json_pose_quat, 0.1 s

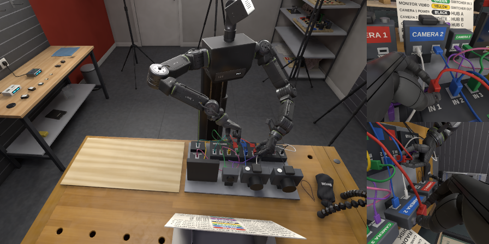R 560 -166 203, 66 -9 -74, 10 99 -3, 7, tips 13 25 104, 13 52 105, 5 38 52, -8 36 47, -18 36 43. L 551 -20 75, -23 -69 -69, -94 33 -1, 7, tips 15 -26 104, 14 -53 105, 5 -38 53, -9 -36 46, -18 -35 42. Base. Camera 1111 -538 925, -72 17 -68, 26 97 -4
{"right": {"position": [0.560, -0.166, 0.203], "rotation": [0.358, 0.042, 0.932, -0.034], "gripper": 0.007, "thumb": [0.013, 0.025, 0.104], "index": [0.013, 0.052, 0.105], "middle": [0.005, 0.038, 0.052], "ring": [-0.008, 0.036, 0.047], "little": [-0.018, 0.036, 0.043]}, "left": {"position": [0.551, -0.020, 0.075], "rotation": [0.319, 0.529, -0.750, 0.235], "gripper": 0.007, "thumb": [0.015, -0.026, 0.104], "index": [0.014, -0.053, 0.105], "middle": [0.005, -0.038, 0.053], "ring": [-0.009, -0.036, 0.046], "little": [-0.018, -0.035, 0.042]}, "base": [0.000, 0.000, 0.000]}

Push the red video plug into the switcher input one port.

{"right": {"rotation": [0.357, 0.042, 0.932, -0.033], "gripper": 0.000, "thumb": [0.016, 0.044, 0.097], "index": [0.016, 0.033, 0.098], "ring": [-0.008, 0.036, 0.046]}, "left": {"position": [0.550, -0.019, 0.070], "rotation": [0.318, 0.525, -0.753, 0.236], "gripper": 0.000, "thumb": [0.015, -0.049, 0.095], "index": [0.017, -0.030, 0.095], "little": [-0.018, -0.035, 0.043]}}
